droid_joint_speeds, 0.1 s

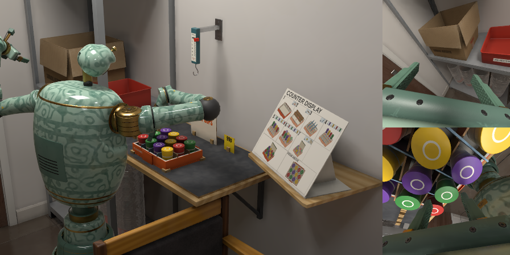R joints 104 42 -95 125 -98 84 -65, 352 -83 115, -18 30 -94, -85 -52 0, 61. L joints 144 119 -52 115 131 -132 20, 185 631 423, 82 41 -41, 16 -83 -53, 110. Torso joints 304. Base. Camera -1296 -1654 1033, 72 59 -36, 63 -78 -1

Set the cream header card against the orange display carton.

[0.18, 0.15, 0.15, -0.48, 0.21, 0.22, -0.27, 0.77, 0.01, 0.00, -0.01, 0.00, -0.01, 0.00, -0.01, 0.00, 0.000, 0.000, 0.000, 0.00]
